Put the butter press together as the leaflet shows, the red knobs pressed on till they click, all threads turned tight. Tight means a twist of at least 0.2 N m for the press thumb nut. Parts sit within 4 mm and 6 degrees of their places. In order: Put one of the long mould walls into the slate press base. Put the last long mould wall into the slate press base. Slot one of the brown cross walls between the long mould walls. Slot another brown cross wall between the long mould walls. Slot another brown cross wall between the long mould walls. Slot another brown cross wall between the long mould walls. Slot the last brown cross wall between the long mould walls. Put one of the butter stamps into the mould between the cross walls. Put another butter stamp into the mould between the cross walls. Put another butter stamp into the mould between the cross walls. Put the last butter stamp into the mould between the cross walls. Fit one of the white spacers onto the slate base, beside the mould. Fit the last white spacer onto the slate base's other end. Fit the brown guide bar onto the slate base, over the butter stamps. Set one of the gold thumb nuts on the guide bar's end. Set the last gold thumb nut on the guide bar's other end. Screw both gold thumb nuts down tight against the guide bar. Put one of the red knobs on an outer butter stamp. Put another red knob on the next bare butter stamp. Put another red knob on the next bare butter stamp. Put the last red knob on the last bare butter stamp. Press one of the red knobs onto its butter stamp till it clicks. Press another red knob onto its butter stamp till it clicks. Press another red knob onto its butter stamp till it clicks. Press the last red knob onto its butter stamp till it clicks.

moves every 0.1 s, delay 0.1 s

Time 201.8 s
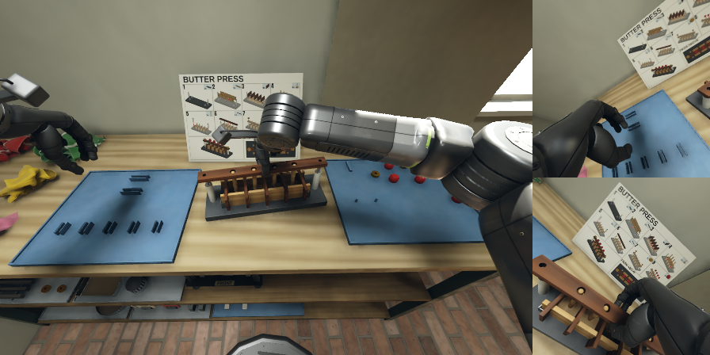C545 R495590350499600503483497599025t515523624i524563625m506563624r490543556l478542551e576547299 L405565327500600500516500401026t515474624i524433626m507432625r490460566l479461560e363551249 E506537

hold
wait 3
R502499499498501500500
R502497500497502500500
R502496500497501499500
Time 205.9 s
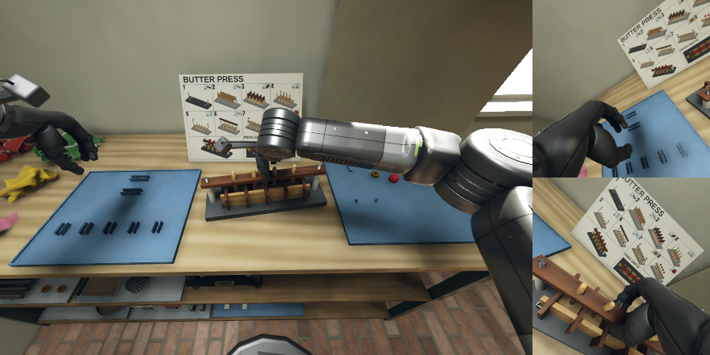C545 R496597350500600501486499599029t515522624i524565626m506565625r490543556l478542551e575549299 L405565327500600500516500401026t515474624i524433626m507432625r490460566l479461560e363551249 E506537

Rt500498500i500502500m500502500
Rt500498500i500502500m500502500
Rt500495500i500507500m500507500r500499501l500499501
Rt500491500i500512500m500512500r500499502
Rt500494500r500498506l501498505
Rt500498500r500499504l501499503
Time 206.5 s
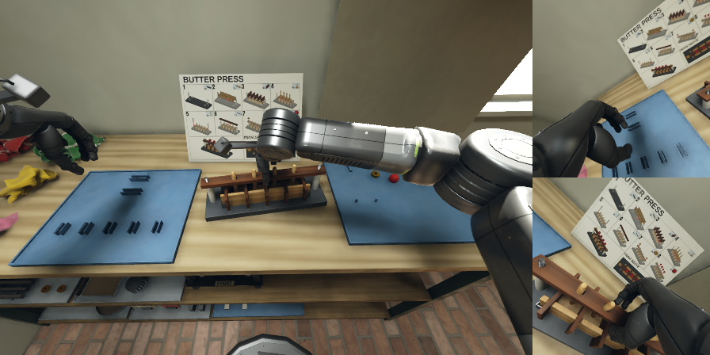C545 R496597350500600501486499599040t515517624i524572626m506572625r490542557l478541551e575549299 L405565327500600500516500401026t515474624i524433626m507432625r490460566l479461560e363551249 E506537

Rr500497504l501499506
R500494499r500498503
R501486499t500502500i500499500m500499500r500500505l500499504
R510477501t500504500i499499500
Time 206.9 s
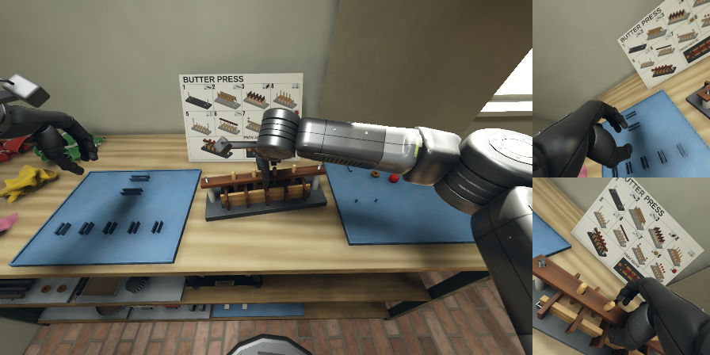C545 R496596350500600501486499599049t515515624i524578625m506578625r490539563l479540558e575548299 L405565327500600500516500401026t515474624i524433626m507432625r490460566l479461560e363551249 E506537

R526471504t501508499i499496499m500497499r500501501l501500500e519484493
R540475507t500502500i500499500m500499500r500500501l501500500
R548483509500499500500t500506499i500496499m500496499r500500499l500500499
R552491510t500498500i500500501m500499500r500500501l500500501
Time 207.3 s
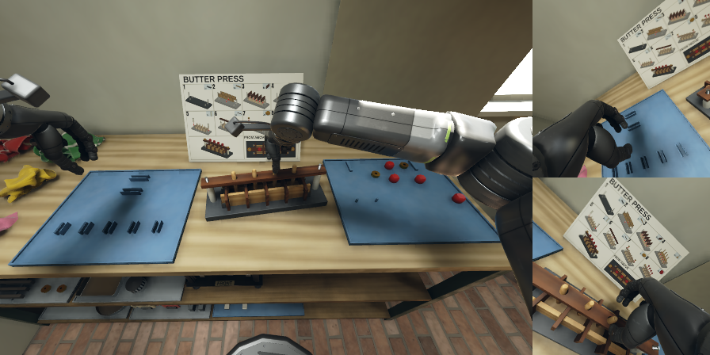C545 R507587352500600501486499599041t515520624i524576625m506576625r490540566l479539559e586544295 L405565327500600500516500401026t515474624i524433626m507432625r490460566l479461560e363551249 E506537

R554494511t500498500
R553496511m500501501e534501481
R552498510500499500500e529501482
R553498510e528503481
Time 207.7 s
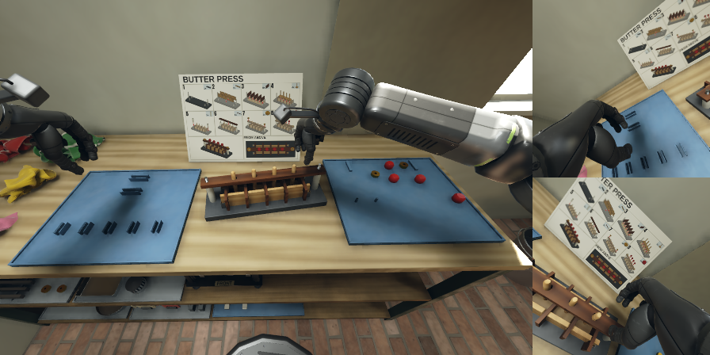C546 R528585357500600501485499599042t515519624i523576626m506575625r490540566l479539560e600545287 L404565327500600500516500401026t515474624i524433626m507432625r490460566l479461560e363551248 E506537

R553499510e526505481
R554500511e523505482
R553500511e520505483
R554501511499499500500e517505485
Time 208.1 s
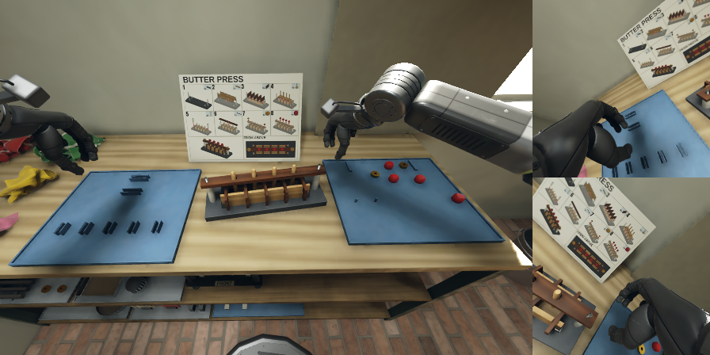C545 R547585361500600501485499599042t515518624i523576626m506575625r490540566l479539560e607547282 L404565327500600500516500401026t515474624i524433626m507432625r490460566l479461560e362551249 E506537

R553501510e515505486
R553504510e514506486
R552506510e511506488
R550512510e509508490
